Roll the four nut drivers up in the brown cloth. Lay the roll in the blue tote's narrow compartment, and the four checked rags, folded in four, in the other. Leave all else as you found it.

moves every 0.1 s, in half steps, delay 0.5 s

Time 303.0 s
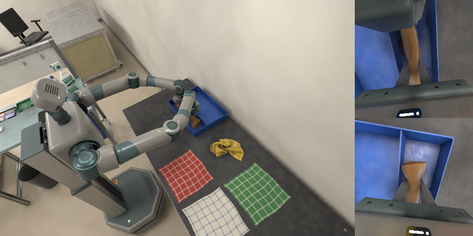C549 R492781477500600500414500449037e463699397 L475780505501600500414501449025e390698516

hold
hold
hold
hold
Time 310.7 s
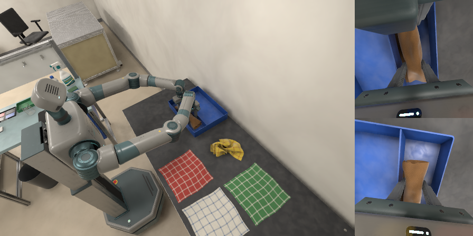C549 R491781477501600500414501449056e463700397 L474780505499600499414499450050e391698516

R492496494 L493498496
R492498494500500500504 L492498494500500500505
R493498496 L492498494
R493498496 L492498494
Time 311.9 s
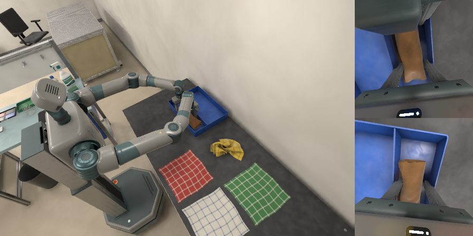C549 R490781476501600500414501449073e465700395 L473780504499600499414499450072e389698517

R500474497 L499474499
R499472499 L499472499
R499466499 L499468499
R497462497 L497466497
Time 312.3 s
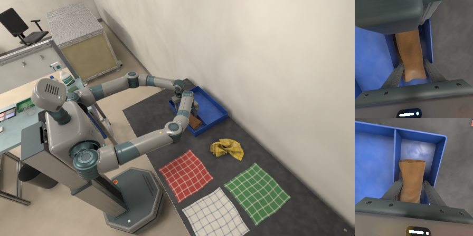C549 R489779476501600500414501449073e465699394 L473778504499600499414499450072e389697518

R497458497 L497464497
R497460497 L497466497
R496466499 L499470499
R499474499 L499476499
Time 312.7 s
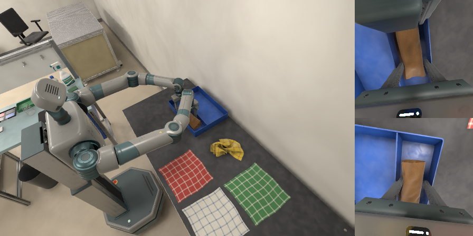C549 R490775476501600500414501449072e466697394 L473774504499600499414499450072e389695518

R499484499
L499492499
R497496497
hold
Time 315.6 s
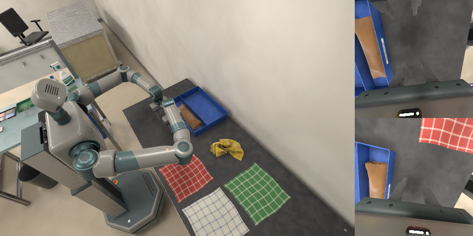C549 R458763441502600501419502442046e479696357 L433763473500600501419501442048e373695532

R423534421499494501497 L406532427499494501497
R437530433499494501500 L420528438
R451524450 L438522454499496501500
R471514470 L464514474
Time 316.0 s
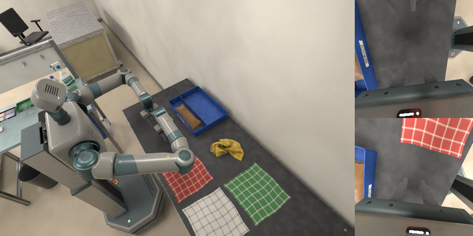C549 R445767427501600501421501438043e479700349 L417766460500600500421500438043e372700531

Re500500494
L494500497
hold
hold
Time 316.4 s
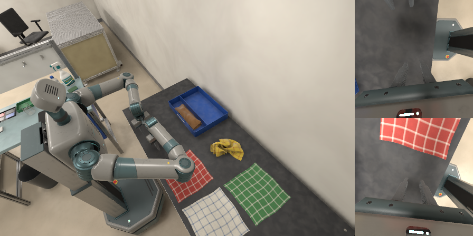C549 R433773414501600501423501436040e478706342 L402771448500600500423500436040e374708527

hold
hold
R497500500
R499500501
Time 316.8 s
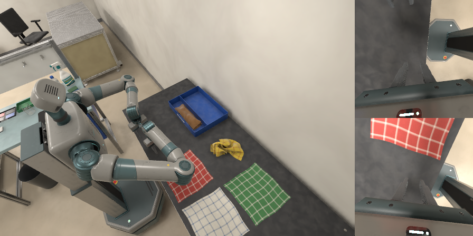C549 R431774411501600500424501435040e478706342 L399773445499600500424499435040e374709526

hold
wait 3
B503494498
B508484493
B513471488
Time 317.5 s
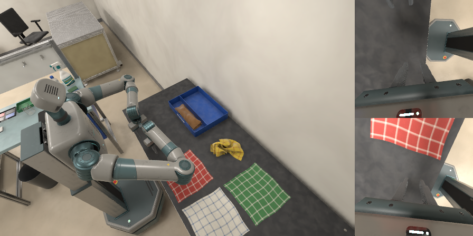C549 R431774412501600500424500435040e478706342 L399773445499600499424499435040e374709526

B518461484
B523451480
B526444477
B527440476
B527439475
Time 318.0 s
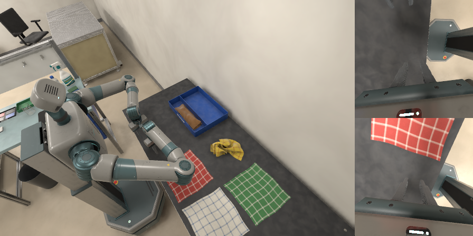C549 R434774409501600500423501436040e482706336 L403773443499600499423499436040e382709522

B527440475
B526443476
B523449479
B520457482
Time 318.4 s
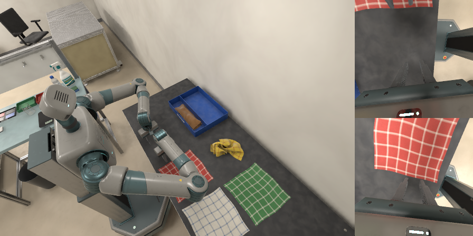C549 R455774389501600500419500441040e499706312 L426773424499600499420499441040e411709504

B515468486
B510480491
B504491496
hold
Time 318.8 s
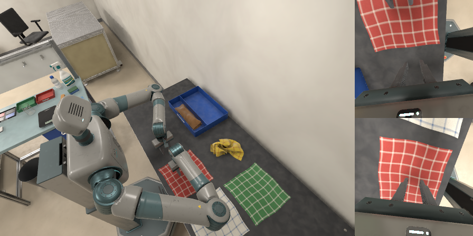C549 R476774364501600500415500447040e514706286 L450773402499600500416499446040e439709483

hold
hold
hold
hold
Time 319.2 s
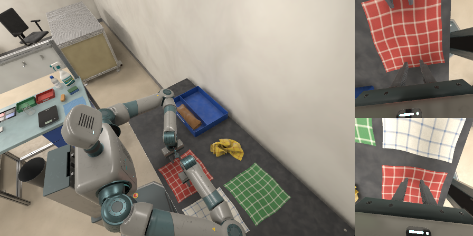C549 R487774351500600500414500450040e521706275 L462773390499600500414499449040e451709474

hold
hold
hold
R499510499 L500512500
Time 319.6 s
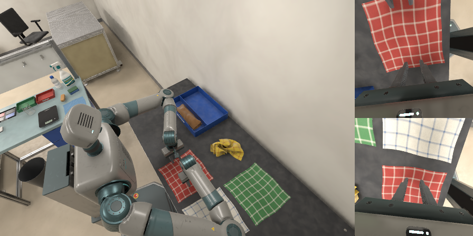C549 R486774352501600500414501450040e520706275 L461773390499600500414499449040e451709474

R499520499 L501526499
R499530496 L500538500501500499500
R499532499500498500500 L500540500
R497530497 L500536500500500497500
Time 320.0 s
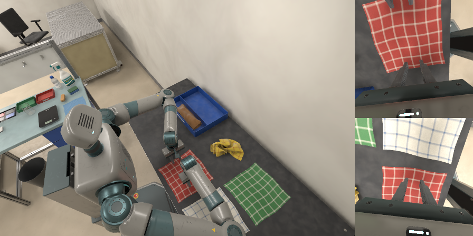C549 R486774352501600500414500450040e520706275 L461773390499600500414499449040e451709474

R497528500 L500530500
R499524499 L499526501
R497520500 L499522501
R497512500
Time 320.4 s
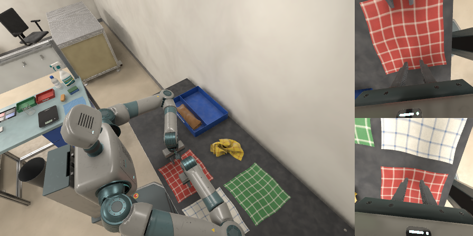C549 R486778351501600500414500450040e519709274 L462777390499600500414499449040e450712473

hold
hold
hold
R499500499 L499500499
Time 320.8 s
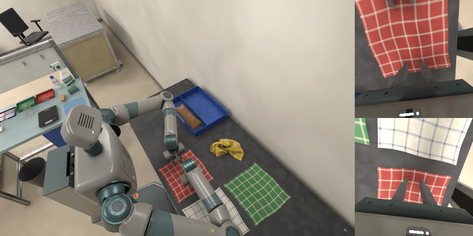C549 R486783351500600500414500449040e518711274 L462783390500600500414500449040e448715474

R499502499 L499502499
R499504499 L499504499
R500504500 L497504500
L497506500
R500504500
L497504500
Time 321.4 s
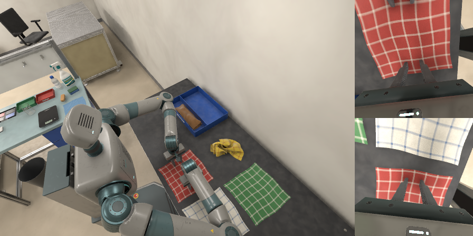C549 R486784351500600500414500449040e518712273 L462784390500600500414500449040e448716474

hold
L497502500
hold
R500502500500500500494 L497502500500500500494
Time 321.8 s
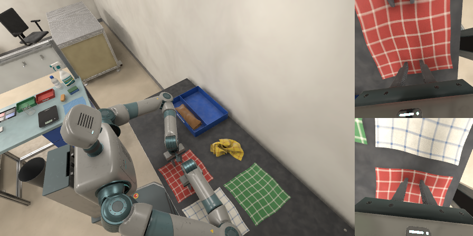C549 R486784351500600500414500449041e518712273 L462785390500600500414500449040e448716474

hold
L497504500
hold
R499502499500500500495 L497502500500500500495
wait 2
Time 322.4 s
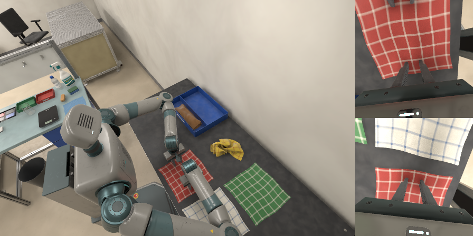C549 R486784351500600500414500449035e518712273 L462784390500600500414500449034e448716474

R497504500
R497504500500500500495 L499504499500500500494
hold
R499502499
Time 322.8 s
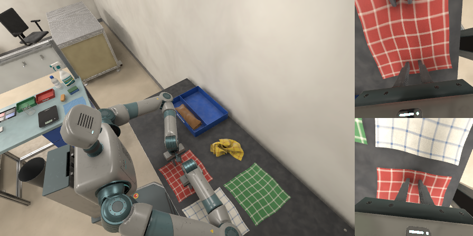C549 R486784351500600500414500449030e518712273 L462784390500600500414500449030e448716474

L497502500
R499504499500500500494 L497502500500500500495
hold
hold
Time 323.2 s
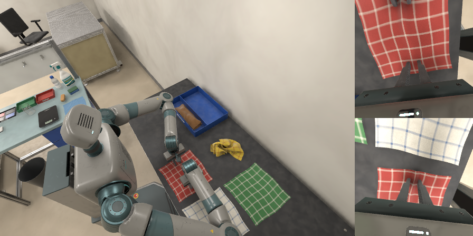C549 R486784351500600500414500449026e518712273 L462785390500600500414500449024e448716473

R499502499 L499504499
R499502499500500500495 L499504499500500500495
hold
R499504499
L497502500
R499504499500500500495 L497502500500500500495
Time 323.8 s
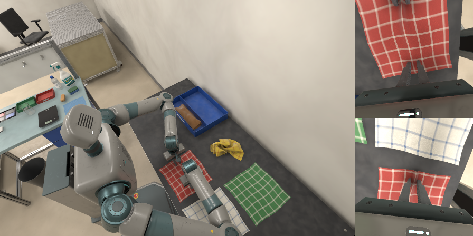C549 R486784351500600500414500449020e518712273 L462784390500600500414500449020e448716473

hold
R499502499500500500497 L499504501500500500497
hold
R499504499500500500497 L499504501500500500497
hold
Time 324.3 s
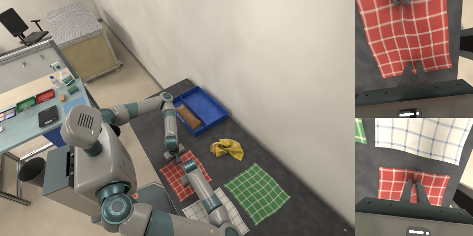C549 R486784351500600500414500449011e518712273 L462784390500600500414500449011e448716473

L497502500
hold
R500502500 L497504500
R500504500499502499490
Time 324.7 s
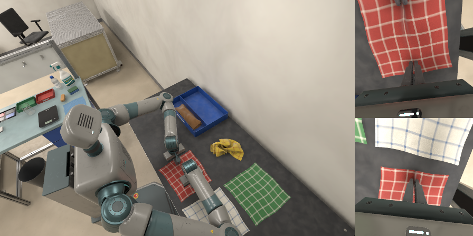C549 R486784351500600500414500449003e518712273 L462785390500600500414500449000e448716473

hold
hold
R500502500
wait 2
R500504500
hold
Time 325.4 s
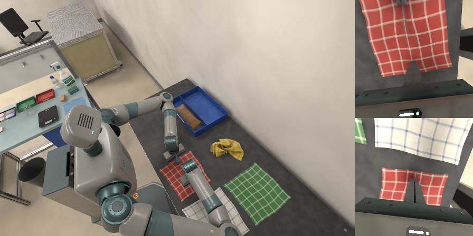C549 R486784351500600499414500449002e518712274 L462785390500600500414500449000e448716473

hold
R500502500
hold
hold
R500504500
hold
L497502500
R500502500
L497504500
hold
R500504500
hold
hold
hold
R500502500
hold
hold
R500504500
hold
hold
R500502500
hold
hold
R500504500
hold
hold
R500502500
hold
R500504500
hold
hold
R500502500
hold
hold
R500504500
hold
L497502500
R500502500
L497504500
hold
R500504500
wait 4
R500500500 L497496500
R500496500 L497488500500500500520
R500490500 L499484499
R499486499 L500482500500500500537
R497484500 L499486499
R497484500 L497490500
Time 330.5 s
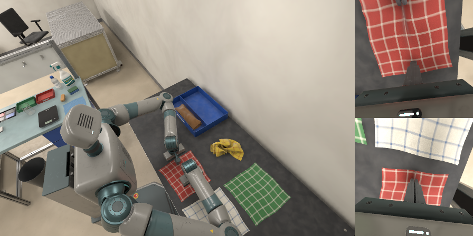C549 R486784351500600499414500449002e518712274 L462784390500600500414500449000e448716473

R497486500 L497496500
R497486500 L499500501
L499506501
L497510500
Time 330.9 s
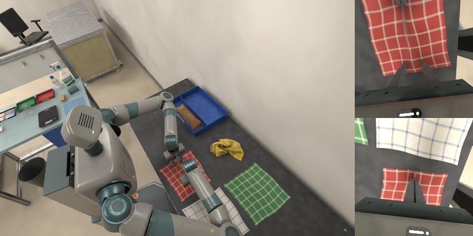C549 R486783351500600499414500449002e518711274 L462782390500600500414500449050e448715473

L497514500
L499514499
hold
hold
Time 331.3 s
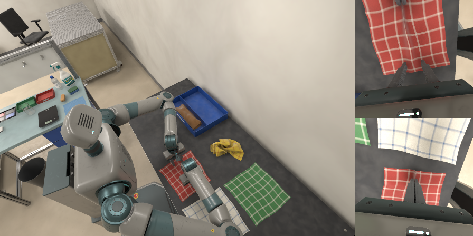C549 R486781351500600499414500449002e519710274 L462782390500600500414500449050e448715473

hold
hold
L497500500
L497502500
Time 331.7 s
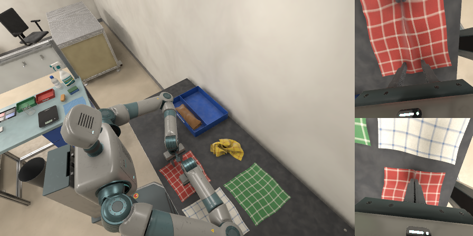C549 R486780351500600499414500449002e519710274 L462784390500600500414500449050e448716473

L497504500
L497504500
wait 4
L497504500500500500495
hold
L497502500
hold
L499502501500500500494
hold
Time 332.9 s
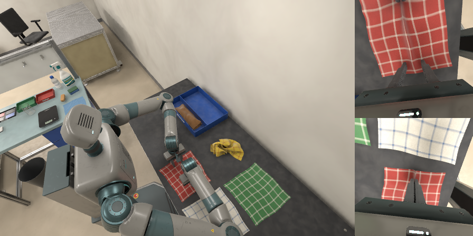C549 R486781351500600499414500449002e519710274 L462784390500600500414500449050e448716473

L499504501
hold
L497502500500498500495
hold
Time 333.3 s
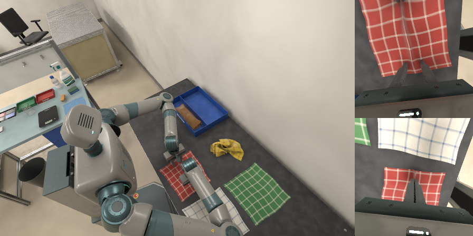C549 R486781351500600499414500449002e519710274 L462784390500600500414500449039e448716473

hold
L497504500
L497504500500500500495
hold
hold
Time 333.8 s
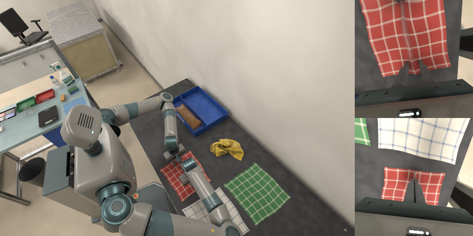C549 R486781351500600499414500449002e519710274 L462784390500600500414500449035e448716473

L497502500
L497502500500500500494
hold
L497504500
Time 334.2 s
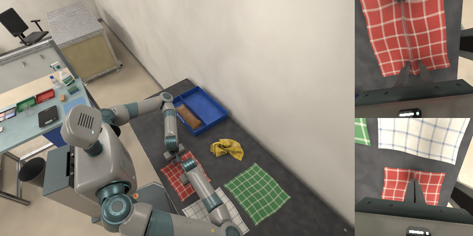C549 R486781351500600499414500449002e519710274 L462785390500600500414500449031e448716473

hold
L497504500500500500494
hold
L499502501
hold
L500504500500500500495
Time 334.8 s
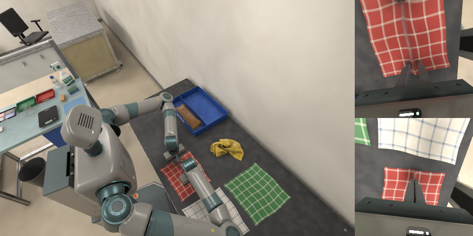C549 R486781351500600499414500449002e519710274 L462784390500600500414500449025e448716473

hold
hold
L497502500
L497502500499500499495
hold
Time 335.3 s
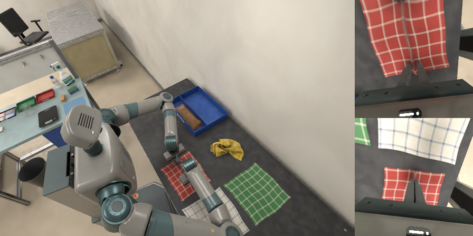C549 R486781351500600499414500449002e519710274 L462785390500600500414500449015e448716473

hold
L497504500500500500500
L497504500500500500497
hold
hold
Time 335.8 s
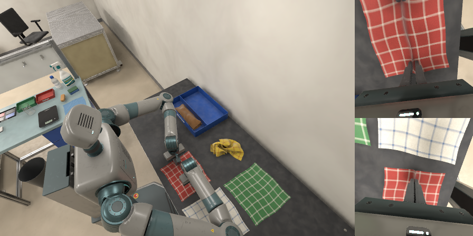C549 R486781351500600499414500449002e519710274 L462784390500600500414500449010e447716474

L497502500
L497502500500500500495
hold
hold
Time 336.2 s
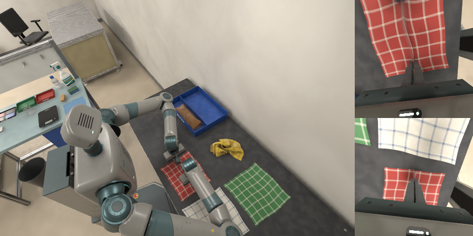C549 R486781351500600499414500449002e519710274 L462784390500600500414500449005e447716474

L499504499
hold
hold
L497502500
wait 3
R499496499 L499498501
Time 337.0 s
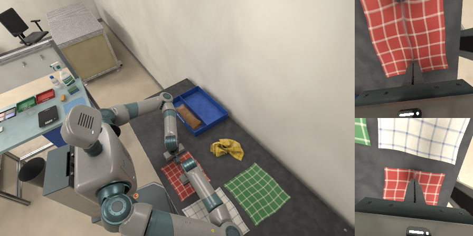C549 R486781351500600499414500449002e519710274 L462784390500600500414500449002e447716473

L499492501
R499492499 L499484501
R497490497 L500474503
R497486497 L501470501
R497484497 L501468501
R499478499 L501462501
R499470499 L501454501
R499456501 L499446501
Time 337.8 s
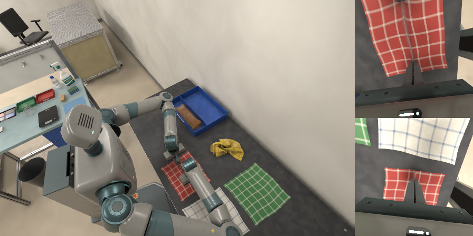C549 R486780351500600499414500449002e519710274 L462782391500600500414500449002e448715474

R499446501 L499442501
R499438501 L499442501
R500436500 L499442501
R500440500 L500444500
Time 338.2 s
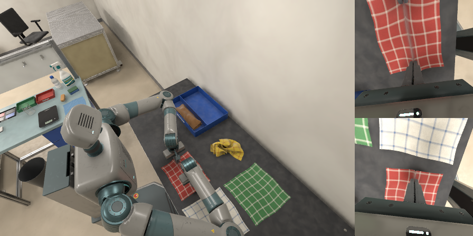C549 R486777351500600500414500449002e520708274 L463777391500600500414500449002e449711474

R501442501 L500446500501500501500
R501446501 L501446501
R501448501 L501450501
R501456501 L501456501
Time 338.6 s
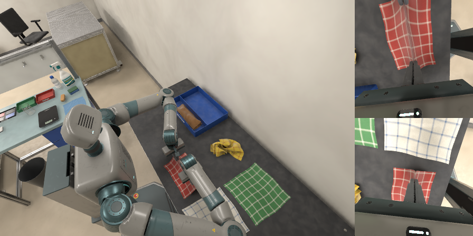C549 R486767351500600500414500449002e522702275 L463767391500600500414500449002e452705475

R499468501 L499468501
R499480501 L499480501
hold
hold
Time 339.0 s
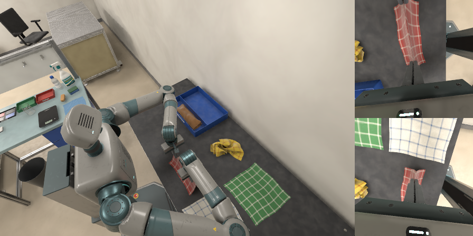C549 R487758351500600500414500449002e523696276 L463758391500600500414500449002e454699475

hold
hold
hold
hold
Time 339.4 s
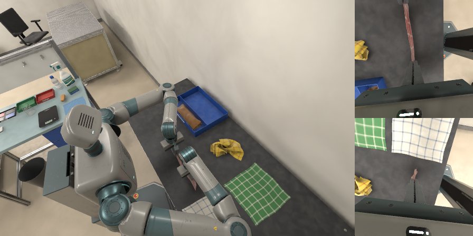C549 R487753352500600500414500449002e524693277 L463753392500600500414500449002e455696475

hold
hold
hold
hold
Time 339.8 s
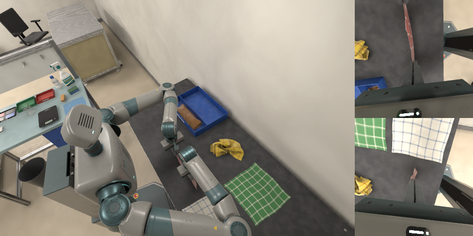C549 R487753352500600499414500449002e524693277 L464753392500600500414500449002e455696475

hold
hold
hold
hold
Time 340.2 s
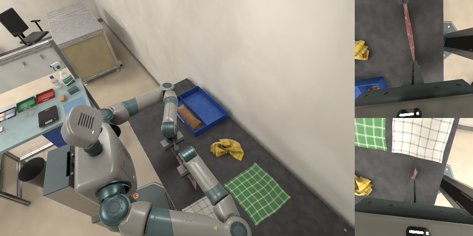C549 R487753352500600499414500449002e524693277 L464753392500600500414500449002e455696475

hold
hold
hold
hold
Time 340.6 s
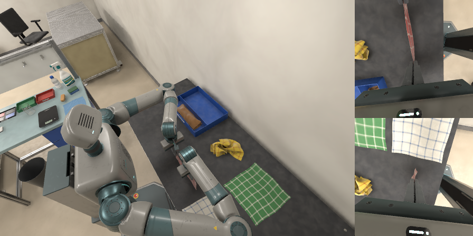C549 R487753352500600499414500449002e524693277 L464753392500600500414500449002e455696475

hold
hold
R501504501 L501504501
R506510503500500503500 L506510503499500501500
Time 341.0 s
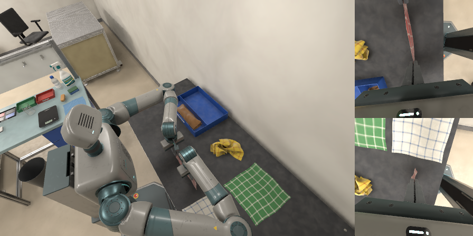C549 R487753352500600499414500449002e524693277 L464753392500600500414500449002e455696475

R513520507499500504500 L513520507496500504500
R518526510496500507500 L517524512496500507500
R522528514496500510500 L522528514493500510500
R524528516493500513500 L524528516493500513500
R527528516491500514500 L527528516491500514500
